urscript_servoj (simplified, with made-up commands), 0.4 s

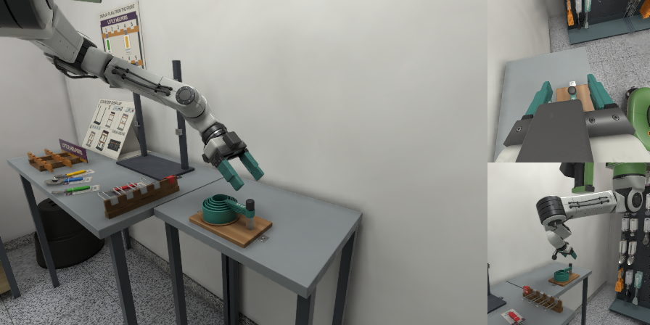R joints -86 84 120 129 82 28 -138, 715 42 151, 28 -70 -65, -93 -37 0, 70. Torso joints 526. Base. Camera 415 -465 388, 47 83 -32, 87 -50 -1
servoj([-1.4931, 1.4674, 2.0863, 2.2494, 1.4229, 0.4886, -2.4002])
rq_move(64)
set_torso([0.526])
set_base([0.000, 0.000, 0.0000])

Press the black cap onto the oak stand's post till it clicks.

servoj([-1.5800, 1.5010, 1.9591, 2.3077, 1.3443, 0.6147, -2.3956])
